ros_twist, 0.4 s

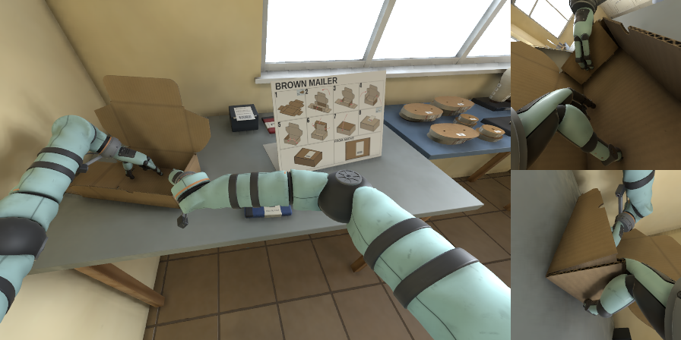R 595 178 27, 54 -6 -84, 53 80 28, 31, tips 10 22 103, 17 64 105, 4 68 106. L 652 328 13, 9 -1 -100, -12 99 -2, 55, tips 15 8 102, 13 -82 105, 5 -37 62. Base. Head -3 30. Camera 216 -7 455, 71 -4 -70, -5 -100 1

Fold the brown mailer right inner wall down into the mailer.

right_twist: {linear: {x: -0.002, y: -0.008, z: 0.001}, angular: {x: 0.00, y: 0.00, z: 0.00}}
right_gripper: {position: 0.033}
right_thumb: {thumb_x: 0.000, thumb_y: 0.000, thumb_z: 0.000}
right_index: {index_x: 0.000, index_y: 0.007, index_z: 0.000}
right_middle: {middle_x: 0.000, middle_y: 0.009, middle_z: 0.002}
left_twist: {linear: {x: 0.000, y: 0.000, z: 0.000}, angular: {x: 0.00, y: 0.00, z: 0.00}}
left_gripper: {position: 0.039}
left_thumb: {thumb_x: 0.000, thumb_y: 0.000, thumb_z: 0.000}
left_index: {index_x: 0.000, index_y: 0.003, index_z: 0.002}
left_middle: {middle_x: 0.000, middle_y: 0.000, middle_z: 0.000}
cmd_vel: {linear: {x: 0.000, y: 0.000}, angular: {z: 0.000}}
head: {pan: 0.00, tilt: 0.00}
